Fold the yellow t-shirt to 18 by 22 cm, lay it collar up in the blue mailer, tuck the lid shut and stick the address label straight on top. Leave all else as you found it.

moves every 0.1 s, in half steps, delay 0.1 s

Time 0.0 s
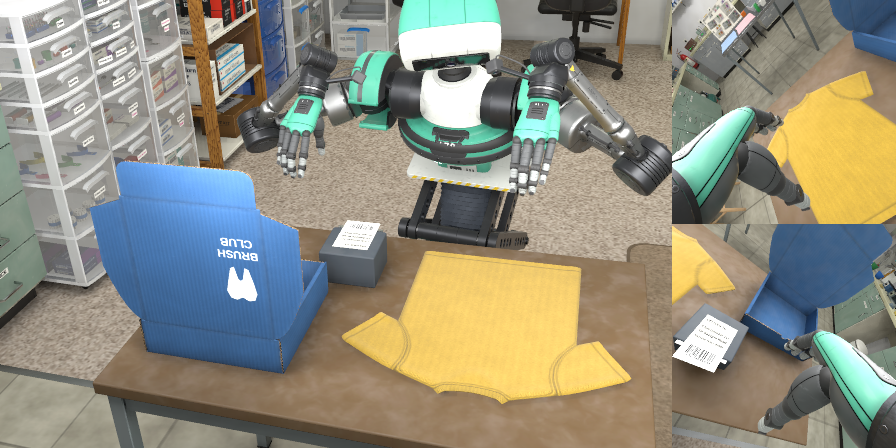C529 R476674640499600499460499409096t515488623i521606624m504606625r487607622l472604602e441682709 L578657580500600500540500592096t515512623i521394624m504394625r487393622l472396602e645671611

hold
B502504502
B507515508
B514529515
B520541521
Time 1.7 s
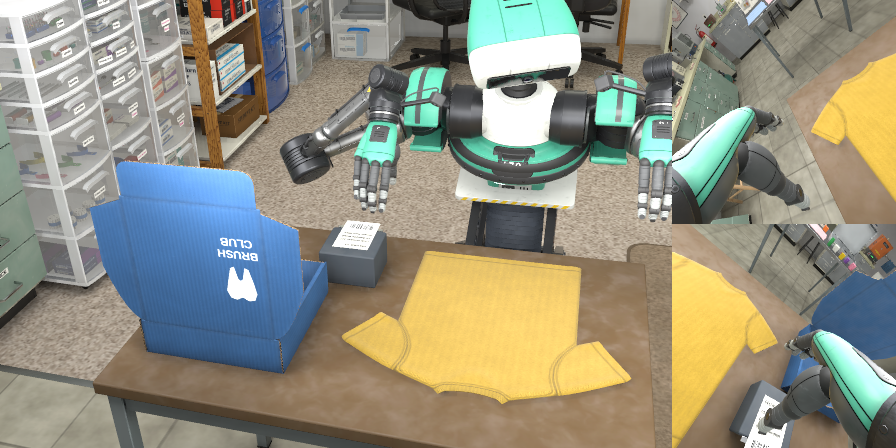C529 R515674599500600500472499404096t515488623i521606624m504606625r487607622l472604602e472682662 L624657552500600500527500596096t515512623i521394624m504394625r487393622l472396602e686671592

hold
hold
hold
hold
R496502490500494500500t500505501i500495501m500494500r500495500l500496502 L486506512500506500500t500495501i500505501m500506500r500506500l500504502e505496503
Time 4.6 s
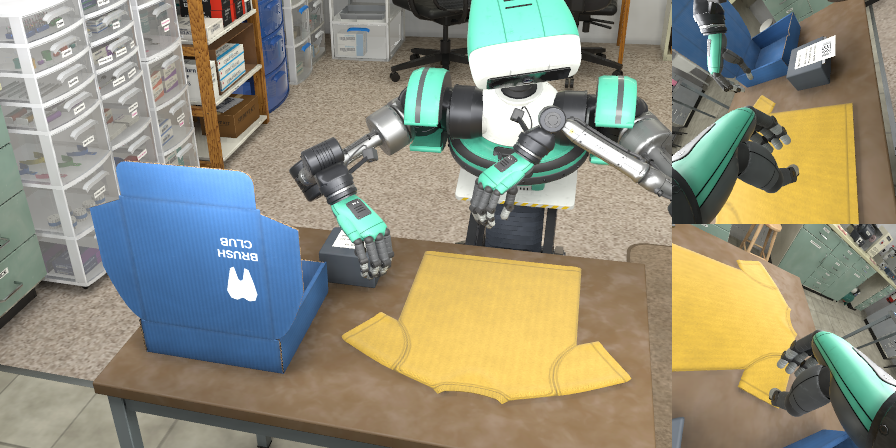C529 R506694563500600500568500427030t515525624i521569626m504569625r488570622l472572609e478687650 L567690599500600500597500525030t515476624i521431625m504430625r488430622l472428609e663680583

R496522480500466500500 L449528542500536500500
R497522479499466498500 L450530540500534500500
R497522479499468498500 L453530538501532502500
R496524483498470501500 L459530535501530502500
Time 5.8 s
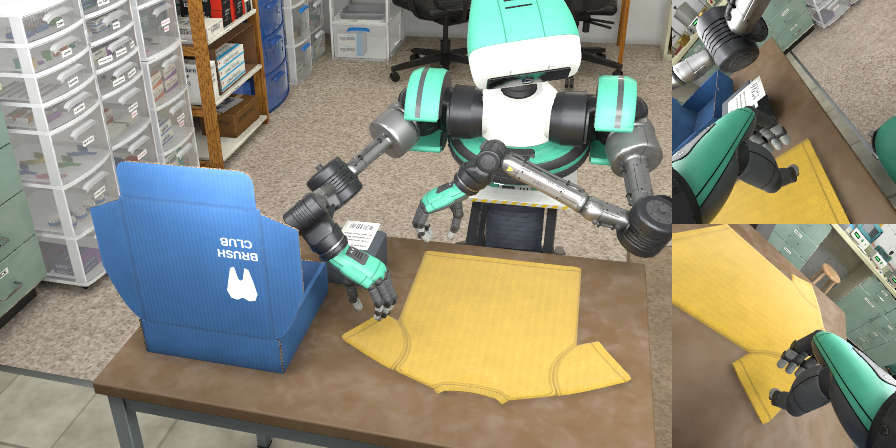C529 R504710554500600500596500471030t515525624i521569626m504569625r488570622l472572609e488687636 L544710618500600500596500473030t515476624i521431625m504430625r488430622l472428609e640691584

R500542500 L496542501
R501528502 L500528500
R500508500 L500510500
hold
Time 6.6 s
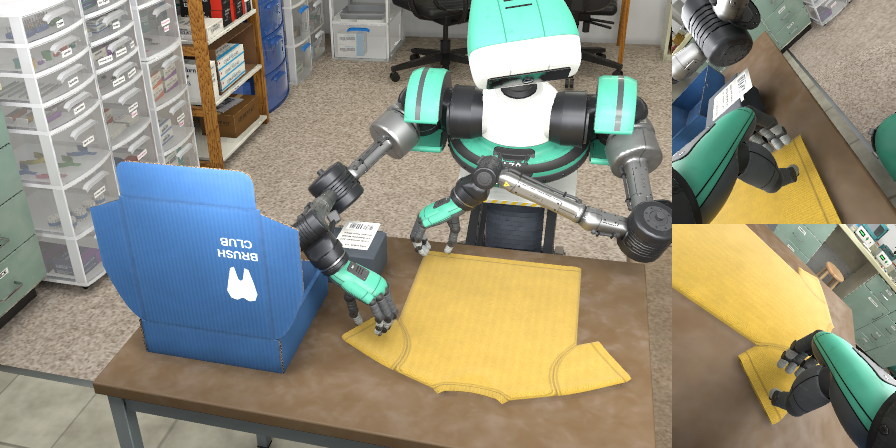C529 R504718553500600500596500472030t515525624i521569626m504569625r488570622l472572609e489690637 L543718618500600500596500472030t515476624i521431625m504430625r488430622l472428609e641695586

R500498500e481470509 L501498502
Re478466508
R503498500e480466507
Re482464507
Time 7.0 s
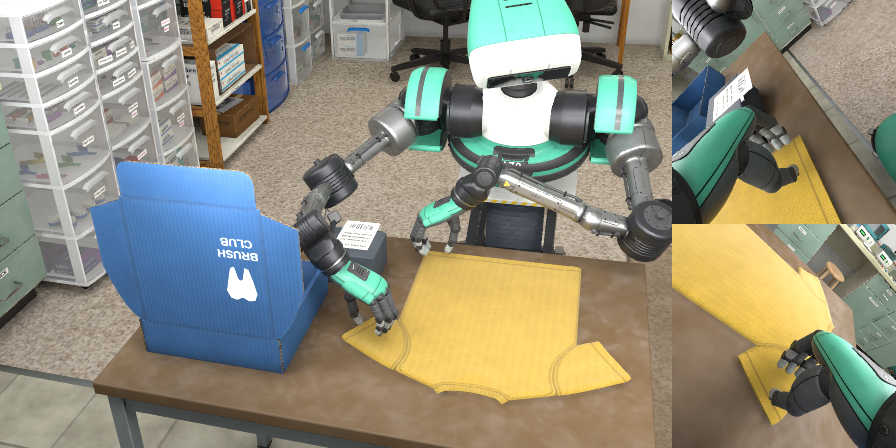C529 R504718554499600500596501472030t515525624i521569626m504569625r488570622l472572609e486684638 L543718618500600500596500472030t515476624i521431625m504430625r488430622l472428609e641694586

Re484462506
R500498500e485462505
Re490464504
Re491464502
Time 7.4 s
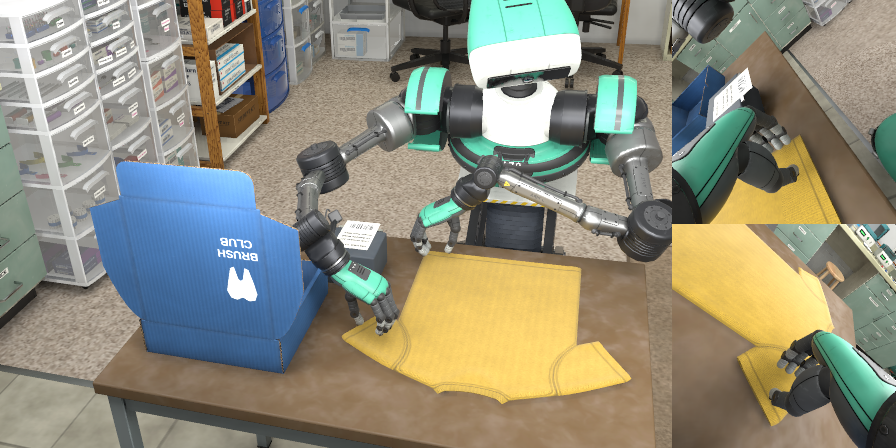C529 R504718554500600500596500472030t515525624i521569626m504569625r488570622l472572609e482677639 L543718618501600500596500472030t515476624i521431625m504430625r488430622l472428609e641694586

Re494464502
hold
hold
hold
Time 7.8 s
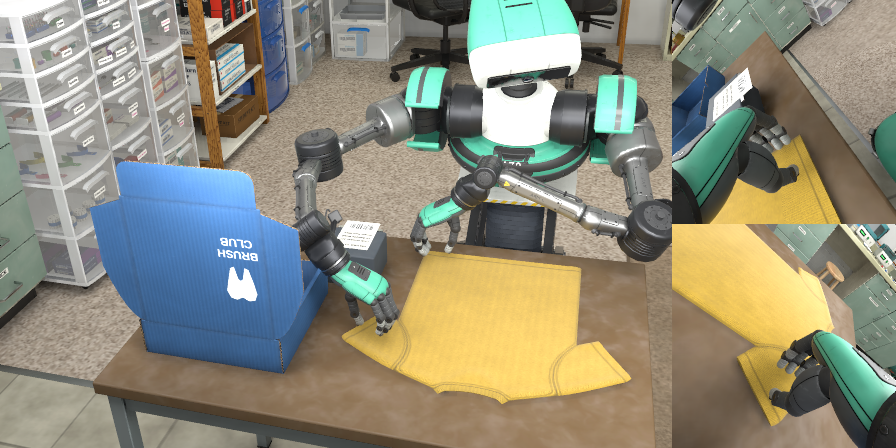C529 R504718554500600500596500472030t515525624i521569626m504569625r488570622l472572609e481670640 L543718618500600500596500472030t515476624i521431625m504430625r488430622l472428609e642694586

hold
hold
R501502502 L500504500
R501510502 L500510500
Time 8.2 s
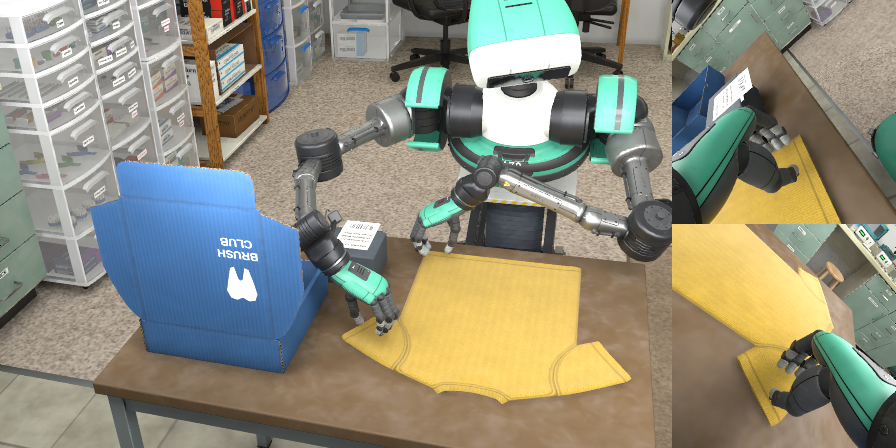C529 R504718554500600500596500472030t515525624i521569626m504569625r488570622l472572609e481670640 L543718618500600500596500472030t515476624i521431625m504430625r488430622l472428609e642694586

R500516500 L500516500
R500518500 L500516500
R500514500 L500512500
R500510500 L501508502
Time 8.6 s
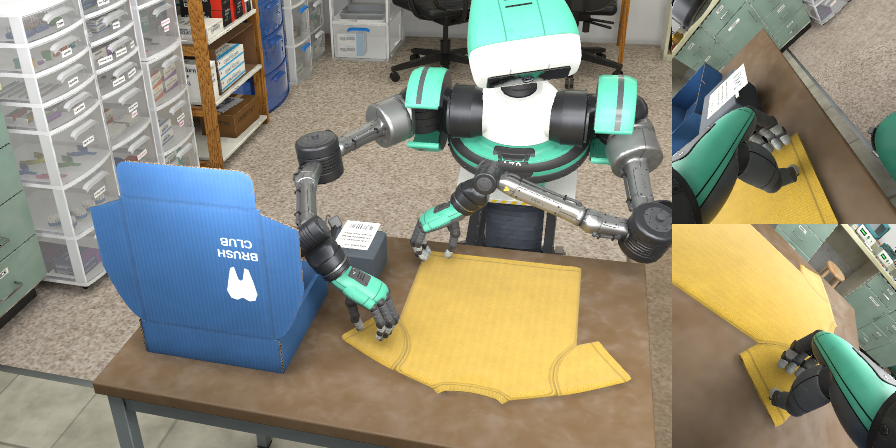C529 R504722554500600500596500472030t515525624i521569626m504569625r488570622l472572609e481672640 L543721618501600500596499472030t515476624i521431625m504430625r488430622l472428609e642695586

R500506500 L501506502
R501506502 L501506502
R501508502i500500499 L500506500
L500506500
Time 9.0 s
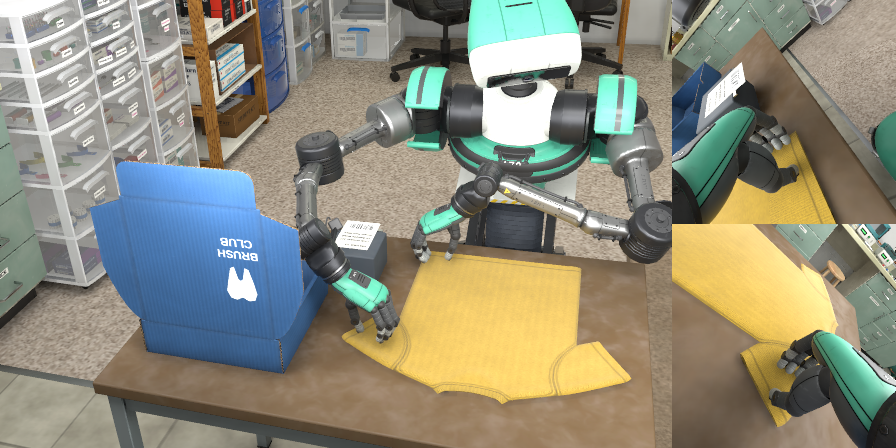C529 R504722554500600500596500472030t515524624i521569626m504569625r488570622l472572609e481672640 L543722618500600500596500472030t515476624i521431625m504431625r488430622l472428609e643696587

L500506500500500500500
Lt500499500
Li500499501
Rm500500501
Ri500500501
hold
Lt501499501m500500501
Rm500501500 Li501498500
Ri500499500m500499500r500499500 Li501500500r500501500
R502508499t500505500i500496500m500496500r500495500l500495500 L502506499t500497500i500502500m500502500r500506500l500505500
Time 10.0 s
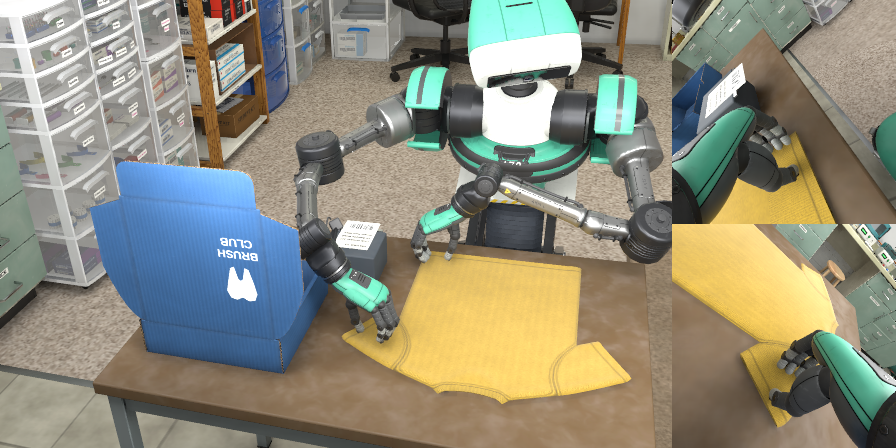C529 R504722554500600500596500472030t515524624i521569626m504569625r488570622l472572609e481672640 L543722618500600500596500472029t515476625i521431626m504431626r488430622l472428609e643696587

R506508498 L506506498t501483495i499509498m500505498r500508500l500508500
L506506498t503471490i499515496m500508497
Rt501509498i500494498m500497499r500494500l500493500 L504504499t504470488i499516495m500508497r500504500l500504500
Rt502520494i500488497m500494498r500494500 Lt502484494i500509497m500505499l500502500
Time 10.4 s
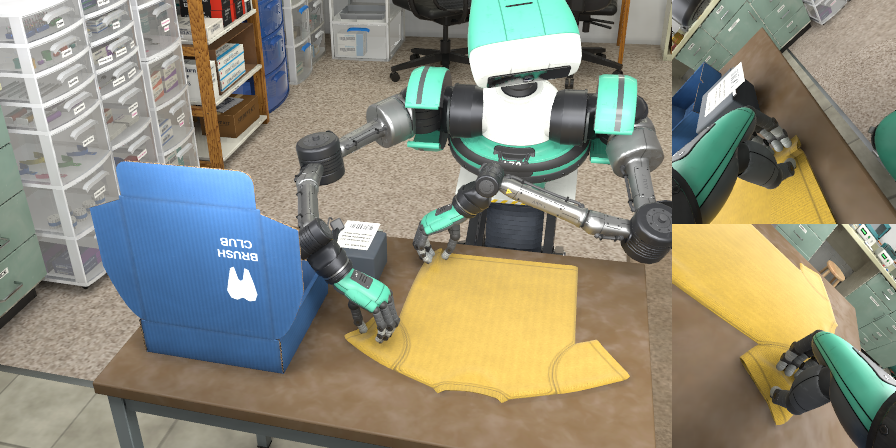C529 R505722553500600500596500472022t515528624i521565626m504565625r488565622l472567609e482672639 L544723618500600500596500472008t516461621i521440624m504436624r488437622l472435609e644696587

R500506500t503524491i499486495m500493497l500495500 Lt501494498i500506498r500502500l500503500
Rt502514495i500492498m500496499r500497500l500497500 Lt501498500i500505499m500500501r500503500l500503500
Rt500502500i500497500r500497500l500497500 Lt500502502i500503500r500503500l500503500
Rt500497502i500499501m500501502 Lt500506502i500501500m500499501r500503500
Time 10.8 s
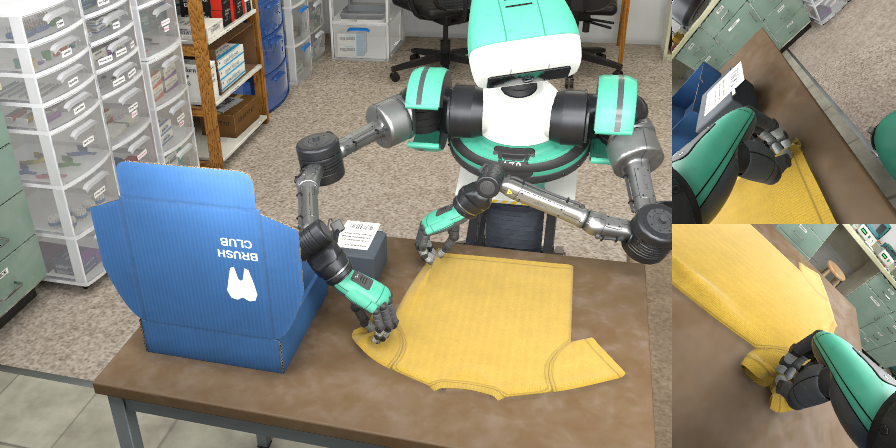C529 R505723553500600500596500472000t516543620i521557623m504558623r488559622l472561609e482673639 L544723618500600500596500472000t516455619i521441624m504440623r488440622l472438609e644696587

R503504500t500504499i500495499m500499500r500497500l500498500 L502502499t500499500i500505499m500501500l500502500
R507506499t501512495i499491497m500496499r500497500l500498500 L506504498t501490496i500508497m500504499r500502500
R507506499t501511496i500492497m500496499l500497500 L506504498t502487495i500509497
R504506499t501508497i500494498m500498500 L504506499l500501500
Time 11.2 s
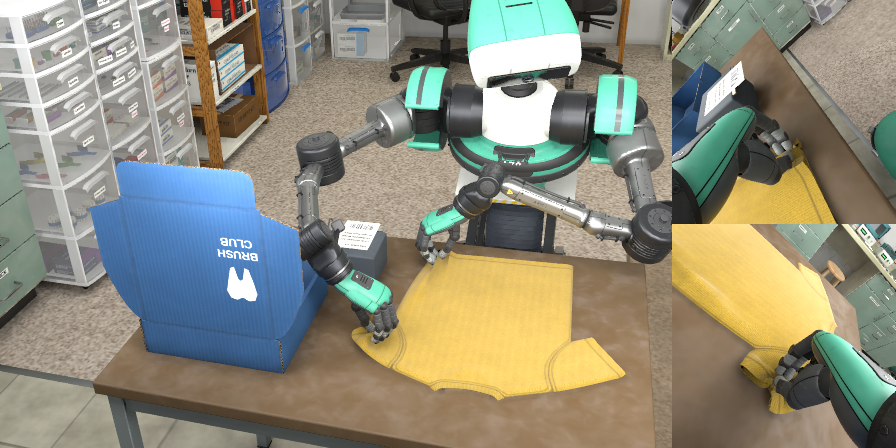C529 R506723553500600500596500472000t516542621i521555624m504557623r488556622l472558609e482673639 L544723618500600500596500472000t516457621i521443624m504441623r488443622l472441609e644696587

R502508499t501506498r500499500 Lt501490496i499507498
Rt500504499i499496499m500500501r500499500 Lt501492497r500501500l500501500
Rt500501500i499497499m500501501 Lt501493498i499506499
Rt500500501i499498500r500499500l500499500 Lt501495499m500501501r500501500l501501500
R500508500t500498501i500499500r500499500 Lt500497499i500505499r500501500
R502508499t501506498i500496499m500499500 L502506499t501489495i500509497m500503500r500502500l500502500
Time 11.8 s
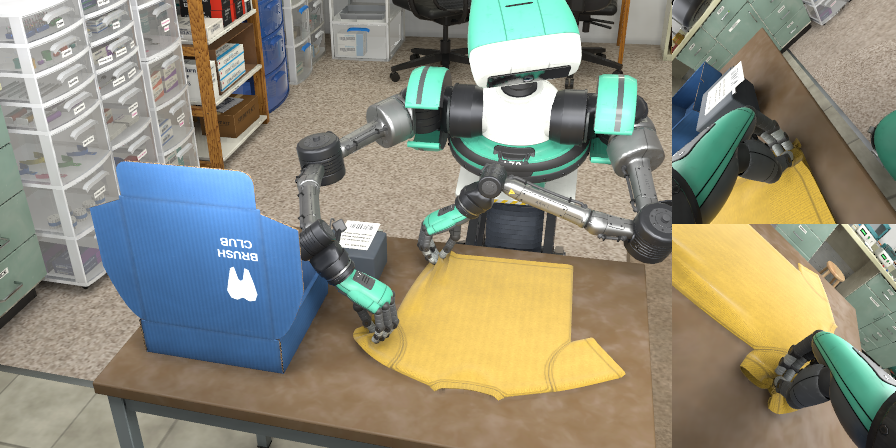C529 R506723553500600500596500472000t515541622i521555624m504555624r488553622l472555609e482673639 L545723618500600500596500472000t516457622i521443625m504443624r488444622l472442609e645697587

R504508499t503519492i499489496m500495499r500499500l501499500 L505506496t503476488i499516494m500507498
R506508498t505531483i499482492m500492497 L507506496t504471483i499519491m501508496
Rr500499500 Lr500501500l500501500
Rt505531483i500481492m501493497r500498500l500499500 Lt504472483i498520491m501508496r500502500l500502500
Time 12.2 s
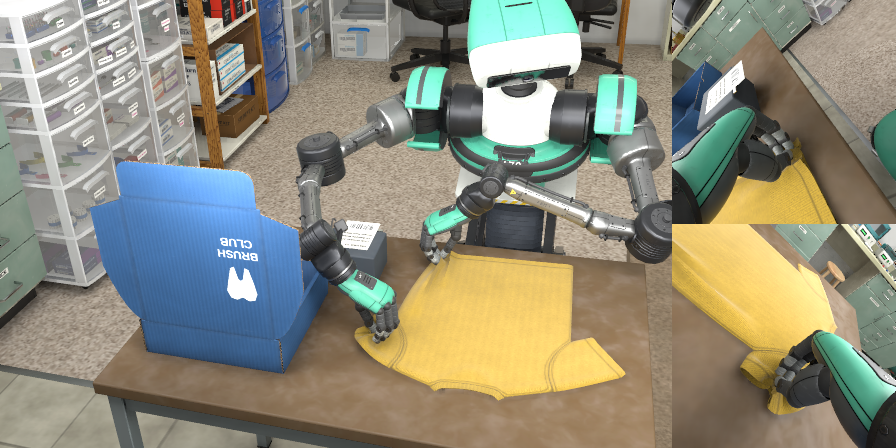C529 R507723553500600500596500472000t514542622i519555624m504553623r488552622l473554609e482673639 L545723617500600500596500472000t516454621i524444624m504445624r488446622l472444609e646696587

Ri501480491l500498500 L500504500t504474485i495518492
R500508500t506531483i501479491r500498500
Rt505532482m500491496l500498500 Lt505474485i496519492
Rr500499500 Lt504474484
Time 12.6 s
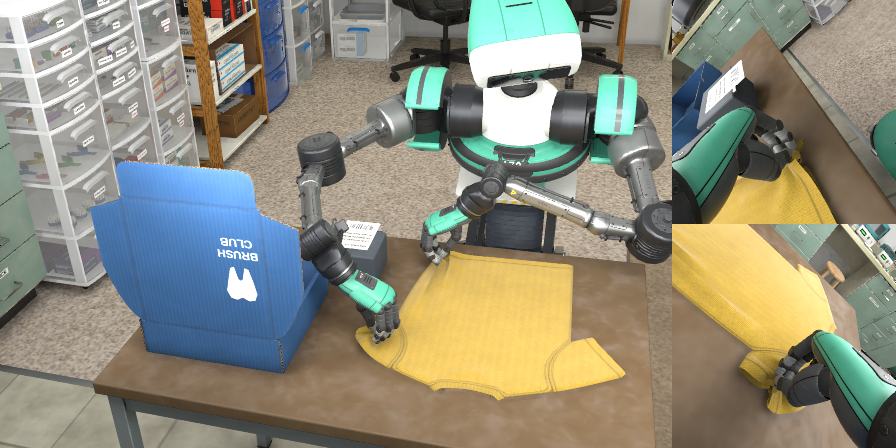C529 R507723553500600499596500472000t515543622i520554625m505553624r488550622l473552610e482673639 L545723617500600500596500472000t516452620i527446624m505444624r488447622l472446609e646696587

Rt505532482i499479490r500499500l500499500 Lt504473484
Ri499478490m501492496r500498500l500499500 Lm500509496r500501500l500501500
hold
Rt505531482l500499500 Lm500510496
Ri498478489m501492496 Li493518492r500501499
Rt506531482i498478489l500499500
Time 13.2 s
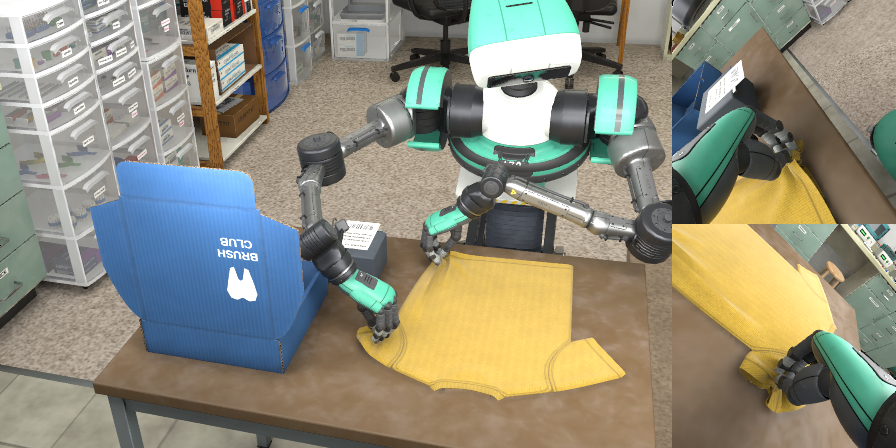C529 R507723553500600499596500472000t515545622i521554625m503551624r488548622l472550610e482673639 L546723617500600500596500472000t516452620i526446625m505444624r487448622l472447609e646696587

Rm502491496 Li494519491
Rt506530482i498477489r500499500 Lt506473484i498521490r500501500l501501500
hold
Lm500511495
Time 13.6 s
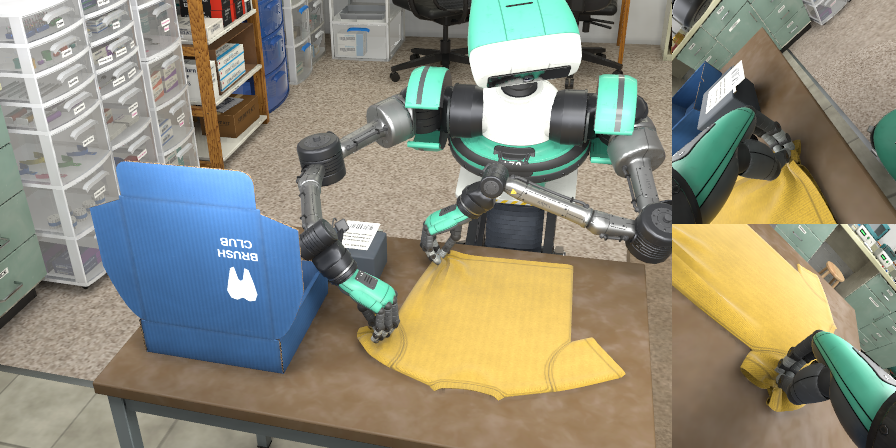C529 R507723553500600499596500472000t515546621i521554626m505552625r488548622l472550610e482673639 L545722617500600500596500472000t514451620i522445625m504444625r487449622l472447609e646696587

Lr500501500
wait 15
Rl500499500
hold
hold
hold
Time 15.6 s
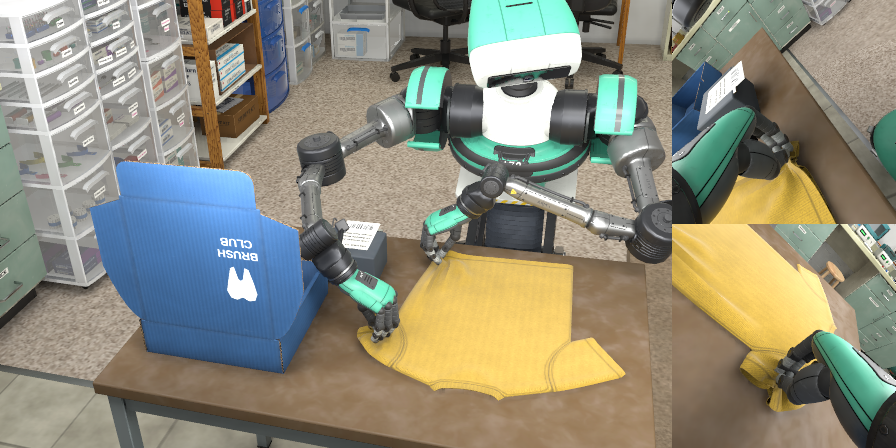C529 R507722553500600499596500472000t515546621i521554626m505552625r488547622l472549610e482673639 L545722617500600500596500472000t513451620i520445625m503444625r487449622l473448609e646696587

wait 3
R502498499 L503500497
R504486499 L506494498
R510472496 L506486498
R513462497 L506480498
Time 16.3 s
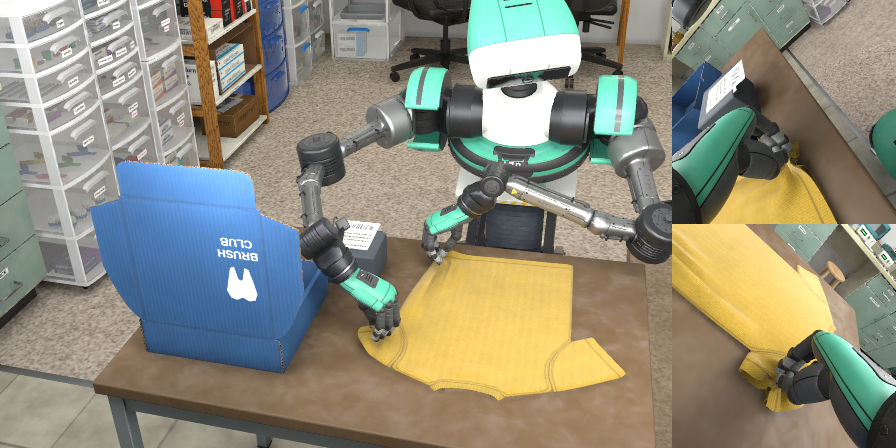C529 R508721552500600500596500472000t515546621i521554626m505552625r488547622l472549610e482672639 L546722617500600500596500472000t513451620i520444625m503444625r487449622l473448609e646696587

R519462497 L507480499i500522490
R520466496502500499500 L507484499
R523466493 L509486498
R526468493 L510486496501500502500t507473484r500501500
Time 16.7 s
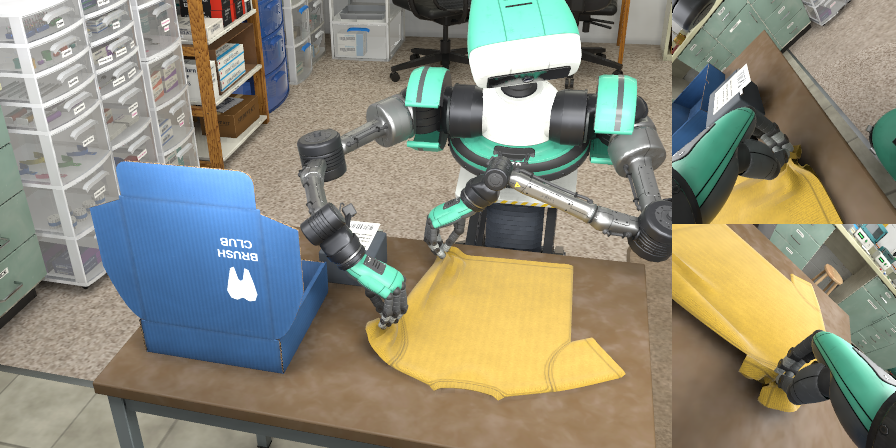C529 R512713551500600500596500472000t515546621i521554626m505552625r488547622l472549610e483670638 L548718617500600500596500472000t513451620i520445625m503444625r487449622l473448609e647695586

R530470492 L511486498501500504500
R535470491 L511486498502500506500
R536472490 L511488498502500509500
R537476491 L511490498504500510500
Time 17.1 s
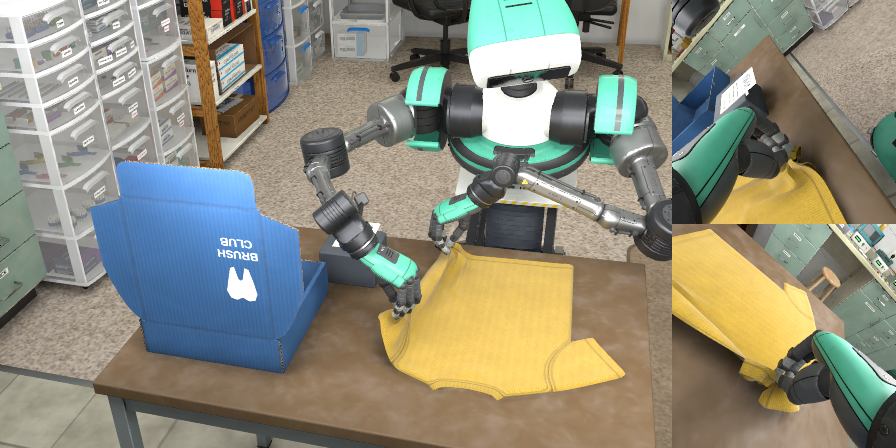C529 R518707550500600500596500472000t515546621i521554626m505552625r488547622l472549610e484667635 L550715616497600501596503472000t513450620i520444626m503444625r487450622l473448609e650694586

R536478490e511484485 L511494498504500510500
R536480490 L511494498502500509500
R535486491 L510496496502500509500
R530490492500500500500 L509498498504500507500
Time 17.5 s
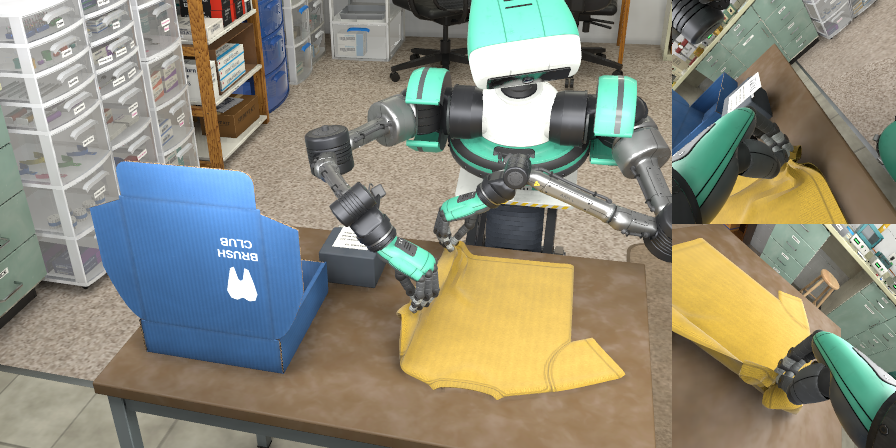C529 R526702547500600500596500472000t515546621i521554626m505552625r488547622l472549610e487665632 L552713615490599503595511472000t513450620i520444626m503444625r487450622l473448609e655696587

R517494496 L506500500
L503500500
hold
hold
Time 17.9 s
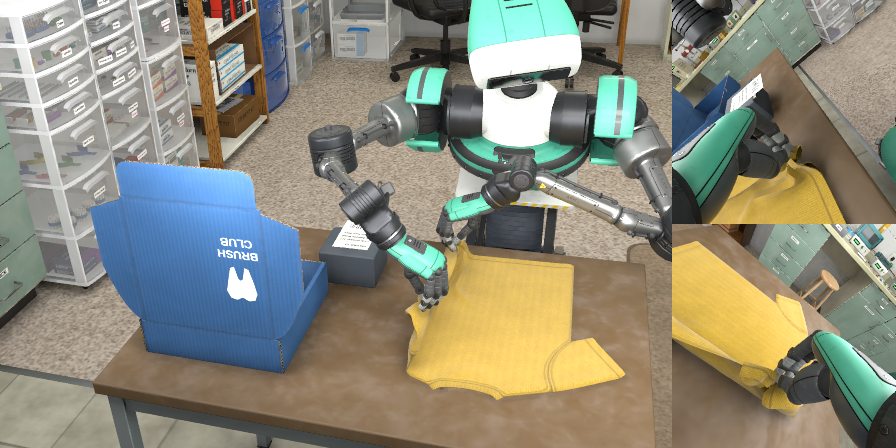C529 R529701547500600500596500472000t515546621i521554626m505552625r488547622l472549610e489664631 L553713615487599504595514472000t513450620i520444626m503444625r487450622l473448609e658697588

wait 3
L500498500498500501500
hold
hold
R513500497501500504500 L503500500501500504500
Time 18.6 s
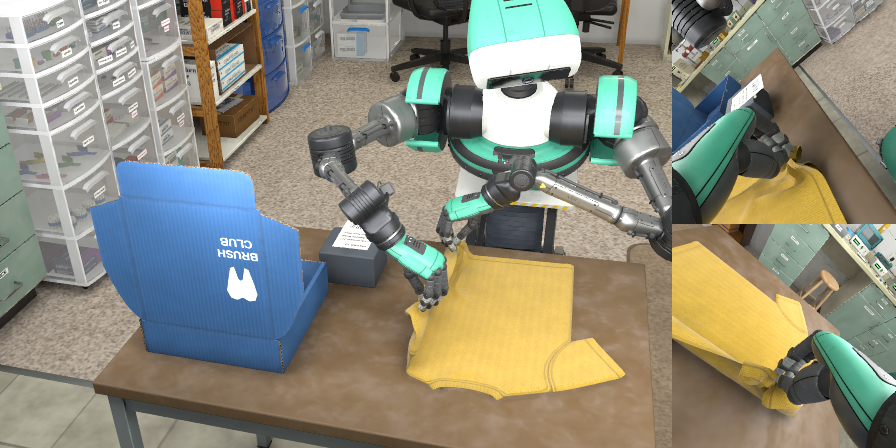C529 R529701547500600500596500472000t515546621i521554626m505552625r488547622l472549610e489664631 L553713615487599504595514472000t513450620i520444626m503444625r487450622l473448609e658697588

R526502493502500509500 L507502499504500510500
R535504491505500512500 L511502498505500515500
R536506490505500515500 L513502497505500515500
R539510490505500515500 L511502498505500515500l500501500
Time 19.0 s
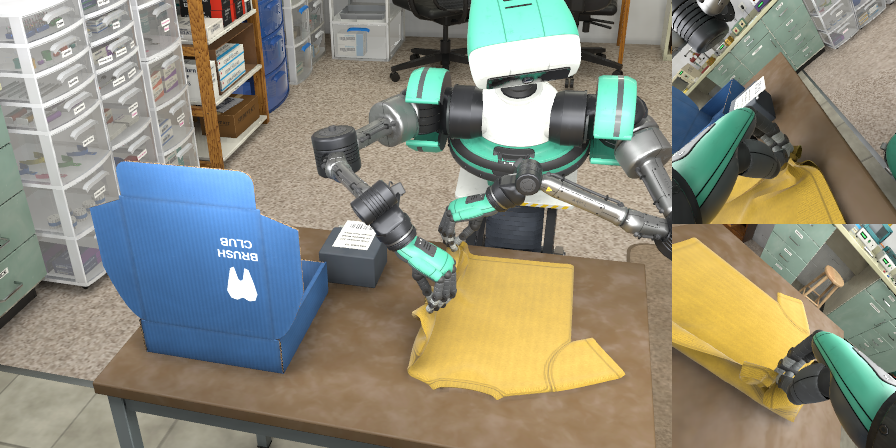C529 R533702545495600502596506472000t515546621i521554626m505552625r488547622l472549610e492663628 L554713615481598505594520473000t513451621i520445626m503444625r487450622l473448609e663699590

R539514490503500516500 L511502498506500516500t507473483m502512494
R538516489504500517500 L511504498507500518500
R536516490504500517500 L513504497506500519500
R535520491506500516500e539488477 L513506497506500519500
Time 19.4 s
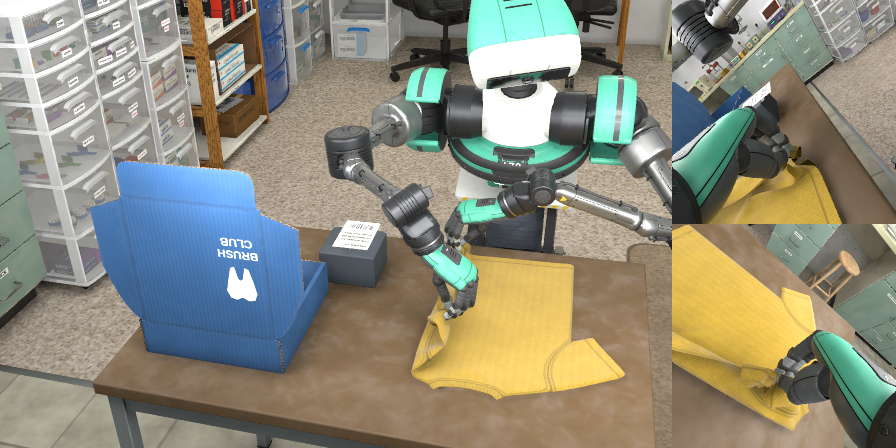C529 R540705543483598505594518472000t515546621i521554626m505552625r488547622l472549610e499662623 L556714614470595509591532474000t513450620i520444626m503443625r487450622l473449609e671701595

R532524491506500516500 L513508497506500519500
R530528492504500517500 L510510496506500519500
R529530494503500516500 L510512496504500517500
R524532495505500515500 L509514498506500516500
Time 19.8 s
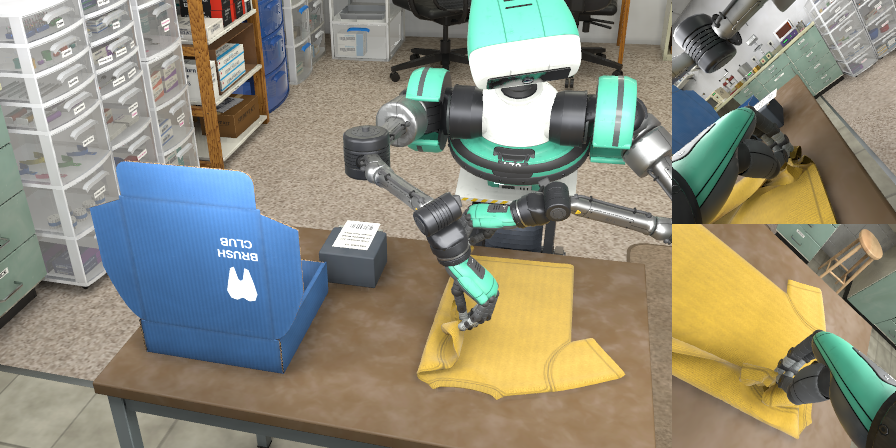C529 R547709541471595509591530473000t515546621i521554626m505552625r488547622l472549610e507660618 L558715614457589513586545475000t513450620i520444626m503443625r487450622l473449609e680703601

R520532496503498513500 L509514498505500515500
R517530496503498513500 L507512496505500515500
R513526497502500511500m500489494 L506510498505500512500
R509516498 L503508500
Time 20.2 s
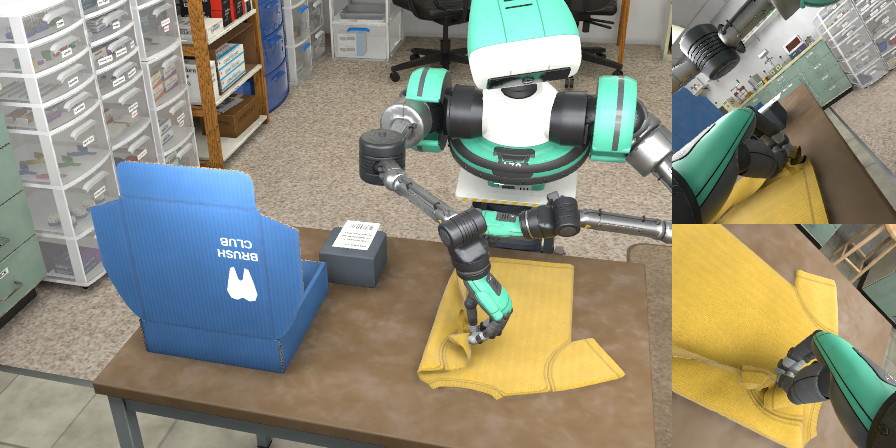C529 R550716540462592512588540475000t515547621i521554626m505553625r488547622l472549610e515662614 L559718613448584515580555476000t513450620i520445626m503443625r487450622l473449609e685705606

hold
hold
hold
hold
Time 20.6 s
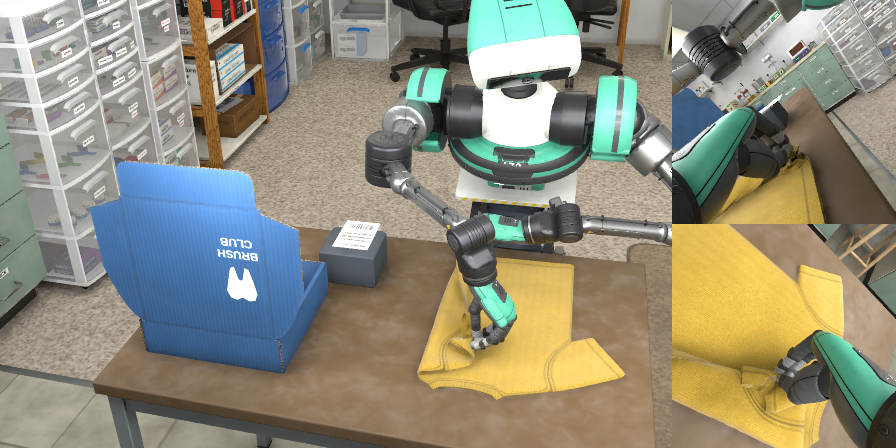C529 R551718540459591512587542474000t514547621i521554626m505552625r488547622l472549610e517662614 L560719613446582517579557477000t513450620i520445626m503443625r487450622l473449609e686705607

R498502501501500502500 L497500503500500503500
R497502503501500504500 L493502504
R497504503502500506500 L490502504501500504500
R496502501502500506500 L489502502
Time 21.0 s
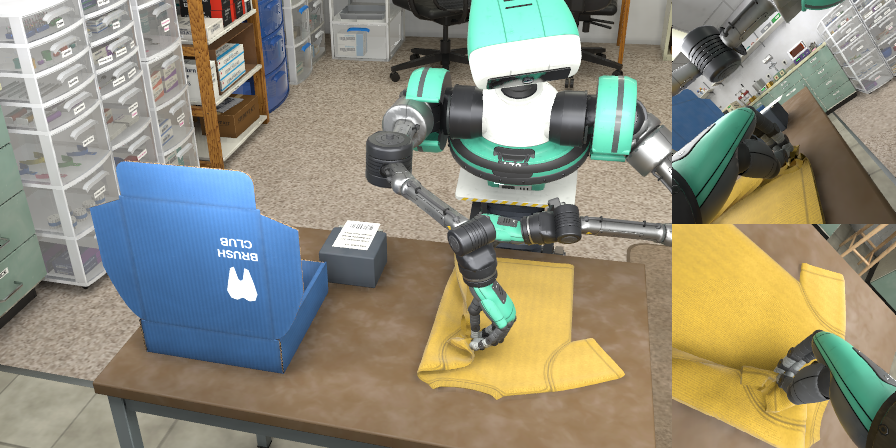C529 R551718540458590513586544475000t514547621i521554626m505552625r488547622l472549610e517662614 L559719614444581516578558477000t513450620i520445626m503443625r487450622l473449609e686706607

R496504501501500507500 L487504503501500504500e493504498
R494502502501500507500 L488504505501500504500
R497502503502500506500 L488502505501498504500
R497504503501500504500 L491502505
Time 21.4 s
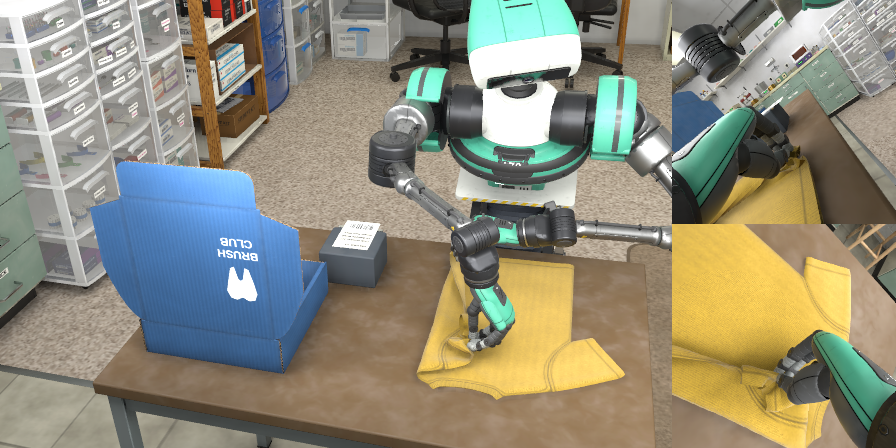C529 R550719541454587514584549475000t514547621i521554626m505552625r488547622l472549610e519662613 L556720614442580517576561477000t513450620i520445626m503443625r487450622l473449609e684707607

L494500502501500502500
L497500500
R500498500
hold
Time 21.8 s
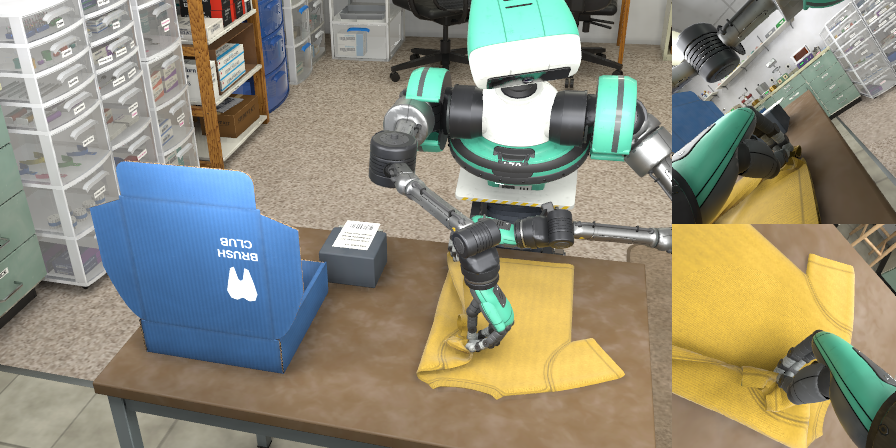C529 R549719541452587514583550475000t514547621i521554626m505552625r488547622l472549610e519662613 L555720615441579518576561478000t513450620i520445626m503443625r487450622l473449609e683708607

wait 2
R500498500 L503496500
R503496500501500502500t505524487i498481491m500492495r500502500l500503500 L503494500t506479488i500518492m501509496r500498500l499498500
R504494499t502505497i499494496m500501498r500508500l498511501 L504492499t504497498i501506496m501501498r500492500l500495500
R506496498t501487502i499507499m499510500r500512500l500515500 L507494499t502515503i500494499m501494499r500490500l500490500
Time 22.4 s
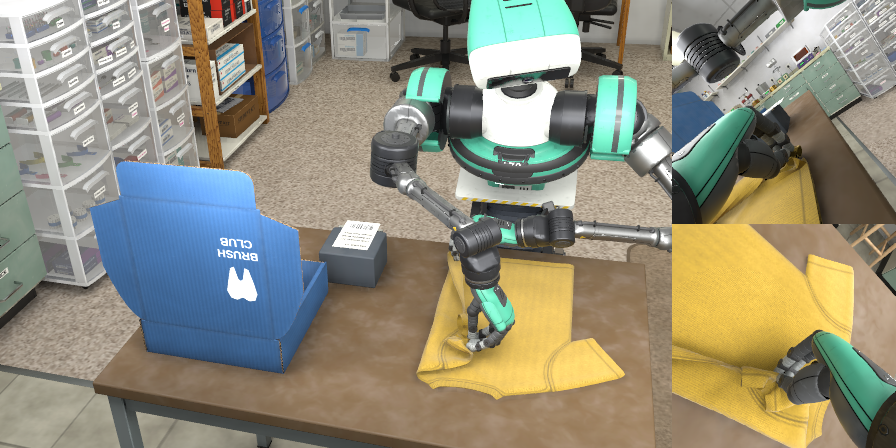C529 R550719541452586515583550476000t515547621i522555626m504553625r488548622l472550610e520662613 L555719614441579517576561478000t514451621i522445626m504443626r487449622l472448609e683708607

R507496499t500482503i499509499m500511500r500514500l500512500 L511494498t501521504i498491500m500493500r500487500l500486500
R510496499499500498500t501479504i499509500m500511501r500511500l501506499 L513494497499500498500t502523504i498491500m500493500l500490500
R514496498t500489502i500505500m500505500l501505499 L516496494497500497500t501512502i499495501m500497501l500494500
R519496494499500496500t500497500i500501500m500501500 L519496494499500496500t500503500i500499500
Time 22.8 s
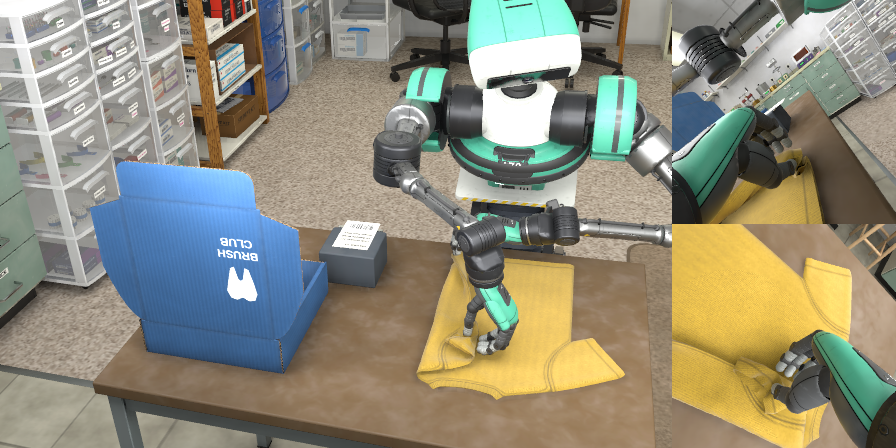C529 R551718540452587514583550475021t515529624i521565625m504565625r488563622l472564609e521662612 L558718614442579517576561478020t515471624i521435625m504435625r487436622l472434609e685706608

R523496493499500493500t500501500m500499500 L524496495499500493500t500499500
R525496492498500491500t500502500 L526496493498500491500
R526494493496500493500 L526492493496500490500t500499500
R526492493496500490500 L526490491497500487500
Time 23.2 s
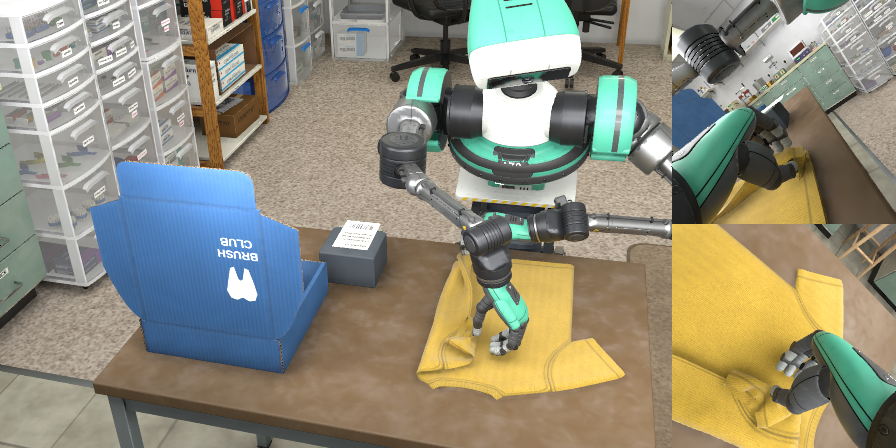C529 R557718539457589513586545475021t515529624i521564625m504565625r488565622l473567609e524662612 L563718612446583516579556477021t515471624i521435625m504435626r487435622l472433609e689703608

R528484492495500485500 L528482492494500484500
R529476491494500481500 L528476492492500478500
R529468491493500480500e491490502 L529466491492500472500
R528466492493500477500e490490504 L528464492492502472500
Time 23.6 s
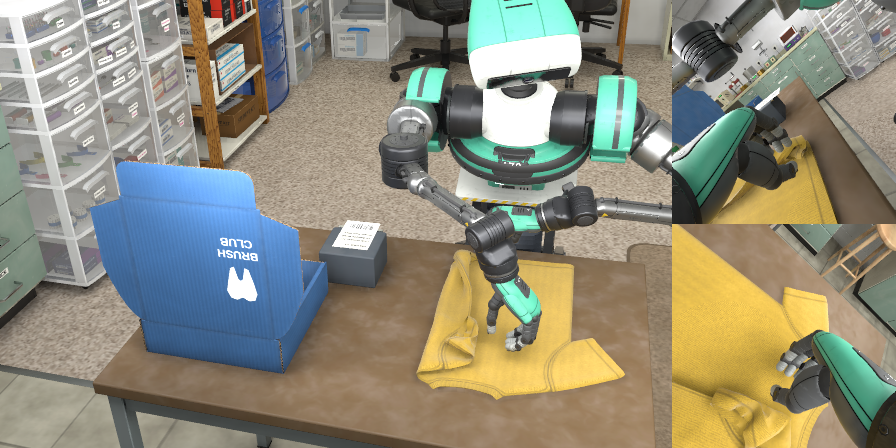C529 R563714537467594510590535474020t515529624i521564625m504565625r488565622l473567609e525662612 L569714610457590512586544475020t515471624i521435625m504435626r487435622l472433609e691697606

R517476496495500485500e491494502 L520476496494500481500
hold
hold
hold
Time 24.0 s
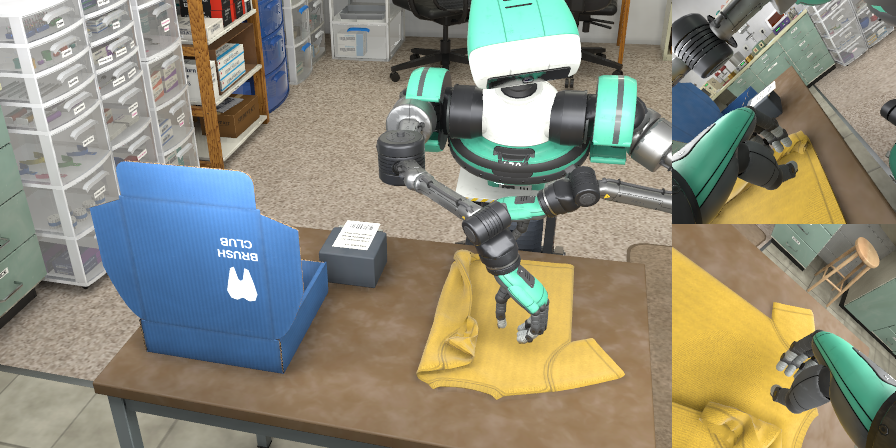C529 R566711536475596508593527473020t515529624i521564625m504565625r488565622l473567609e524661612 L573710610468594509590534474020t515471624i521435625m504435626r487435622l472433609e691692602

R474492509497500487500t500502500i500499500m500498500r500497500l500498500 L480496507499502493500t500498500i500503500m500503500r500503500l500503500
R448486519491500474500t500504500i500497500m500495500r500495500l500496500 L461494516495502485500t500496500i500505500m500506500r500505500l500506500
R430486520489502469500t500504500r500495500l500496500 L450494519494500481500t500496500i500505500r500505500
R435488519491502471500t500504500i500496500m500495500r500495500l500496500 L453496516493500480500t500496500i500505500m500506500r500505500l500505500
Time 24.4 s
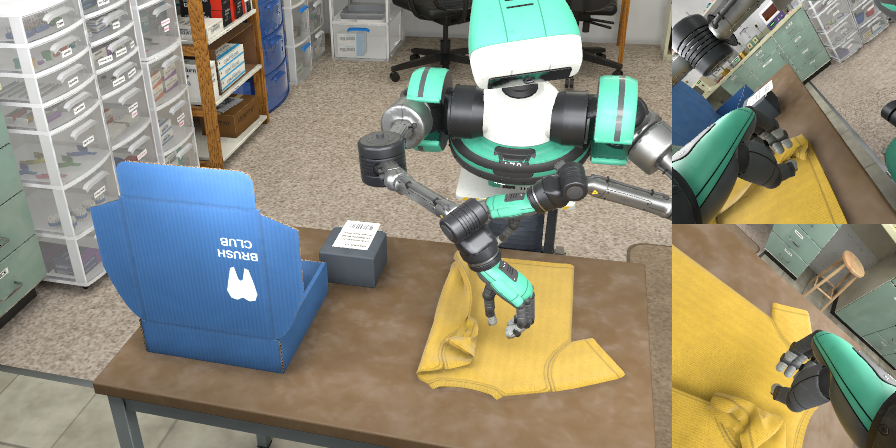C529 R560709538486599504595515472015t515532624i521563625m504562625r488561622l473564609e514663615 L568710611474596508592527473014t515469624i521439625m504439626r487438622l472437609e684694598

R443492520493500474500t500504500i500496500m500495500r500496500l500496500 L458496515494500481500t500496500i500505500r500504500l500503500
R446494517493500477500t500504500i500496500l500496500e442522540 L459496517494500481500t499496500r500503500
R448498516494500478500i500496500e450518537 L459498517494500481500t499500500i500501500
R448500516493500480500t500506498i500498499m500498499 L459500514491500481500t500495499i500503499m500502499
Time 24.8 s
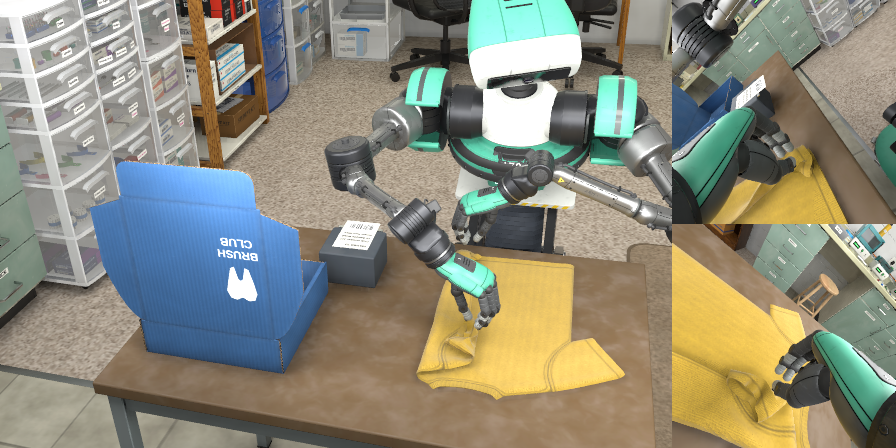C529 R549708541504600498596496472006t515537624i521558625m504556625r488557622l472560609e498668623 L559709614488599504595513472005t515464624i521444625m504444626r487443622l472441609e667694589

R449508518494500481500t500501500i500499500m499500500 L456506514493500480500t500498500i500500499m500500499
R448510516496500483500t500504499i500499500m500499500 L455510515492500478500i500499500
R449516515497500484500t501509497i500495499m500498499 L456516514493500477500i500499501
R454520514495500485500t500498500i500499500m501500500 L458518513492500478500m500500501
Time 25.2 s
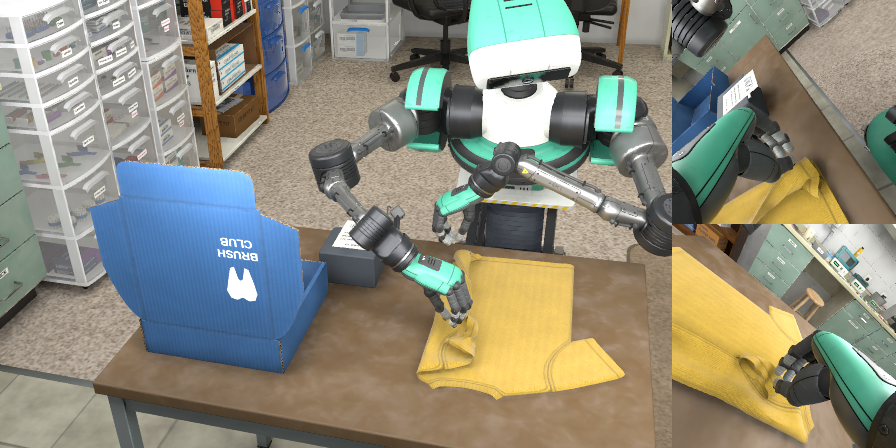C529 R539710545518598495594482472000t515540623i521556625m504555625r488557622l472559609e489673631 L551711617504600499596496472003t515462624i521444625m504444625r487443622l472441609e649690584

R462522511498500489500t499496502i500501501 L467520510493500482500e438478498
R472520508499500493500t499495502m500502501 L477518510494500487500
R488516505499500496500 L490516504
R500516503 L500516500500500497500
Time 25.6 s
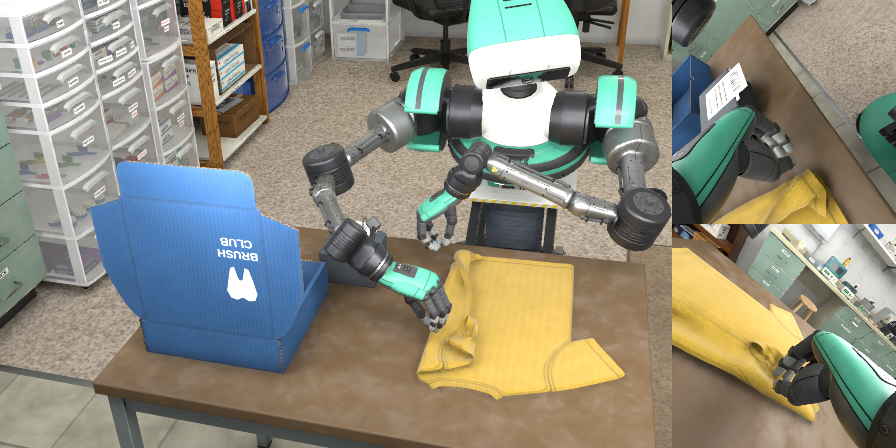C529 R532714546525597493593474473003t515538624i521556626m504556625r488557622l472559609e486678635 L545715619517599495594483472002t515462624i521445626m504444626r487443622l472441609e635686583

R507516499 L509516498
R510516496 L513516497
R513514497 L515512495
R515508495 L515508495
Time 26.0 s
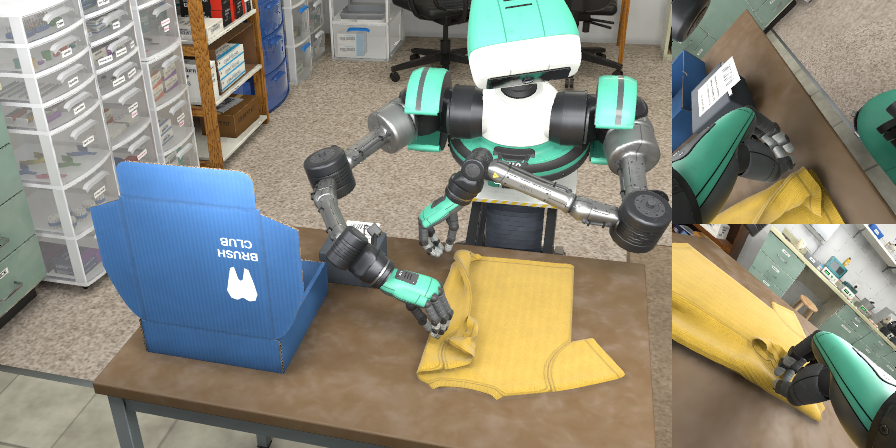C529 R533717546525596493593474473003t515538624i521556626m504556625r488557622l472559609e486679635 L546718618517598496594483472002t515462624i521445626m504444626r487443622l472441609e636687583

R516506497e505496493 L516504497
R516504497 L516502497
R517502496 L515500495
R519504494 L516500497
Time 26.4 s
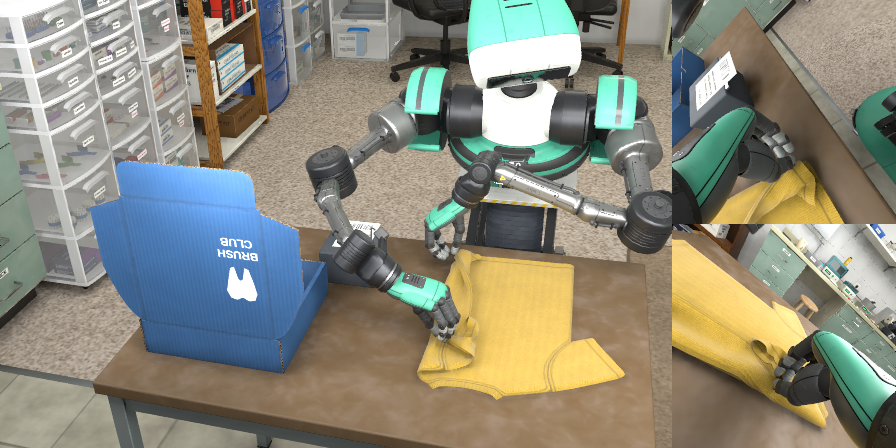C529 R537719545525596493593474473003t515538624i521556626m504556625r488557622l472559609e487679634 L550719617517598496594483472002t515462624i521445626m504444626r487443622l472441609e640688583

R519502494 L517500496
R522502494 L517500496
R522500494 L517500496
R522500494 L517500496
